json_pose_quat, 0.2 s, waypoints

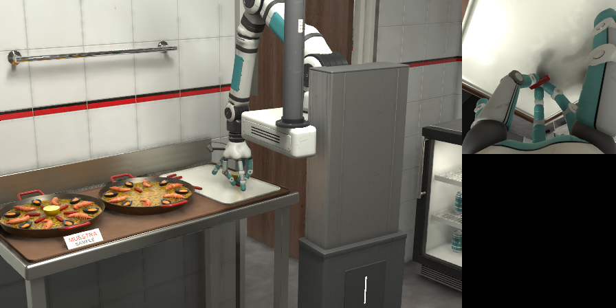R 486 47 36, 0 0 -100, -1 -100 0, 13, tips 0 -14 146, 108 -35 133, 9 12 146, -9 12 147, -107 -35 134. Base. Camera -1373 1090 705, 85 -46 -26, -48 -88 0
{"arm": {"position": [0.486, 0.047, 0.036], "rotation": [0.001, -1.000, 0.004, 0.000], "gripper": 0.013, "thumb": [0.000, -0.014, 0.146], "index": [0.108, -0.035, 0.133], "middle": [0.009, 0.012, 0.146], "ring": [-0.009, 0.012, 0.147], "little": [-0.107, -0.035, 0.134]}, "base": [0.000, 0.000, 0.000]}

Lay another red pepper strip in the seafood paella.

{"arm": {"position": [0.488, 0.092, 0.076], "rotation": [0.002, -0.997, -0.082, -0.006], "gripper": 0.010, "thumb": [0.000, -0.012, 0.145], "index": [0.105, -0.034, 0.135], "middle": [0.008, 0.011, 0.146], "ring": [-0.008, 0.011, 0.146], "little": [-0.106, -0.034, 0.135]}, "base": [0.000, -0.001, 0.000]}
